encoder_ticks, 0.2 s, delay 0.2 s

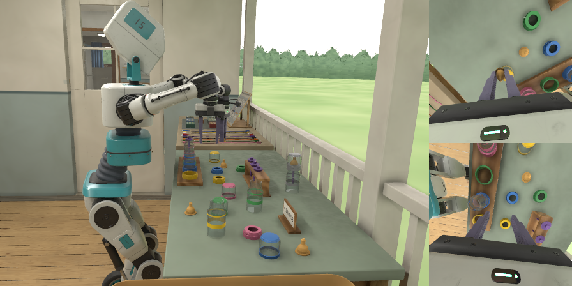R joints 113 29 -98 108 -69 87 -6, 396 -87 169, -1 1 -100, 99 -14 -1, 63. L joints 107 27 -106 81 106 -84 19, 529 146 124, 1 0 -100, -54 -84 -1, 24. Torso joints 327. Base. Camera 24 -1574 493, 25 94 -21, 97 -25 2
3332,2382,936,3271,1258,3043,1983,63,3266,2359,842,2972,3252,1087,2259,24,327,0,0,2048

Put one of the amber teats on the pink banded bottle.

3291,2363,916,3058,1218,3073,1808,57,3353,2441,862,3191,3301,1059,2393,22,327,0,0,2048
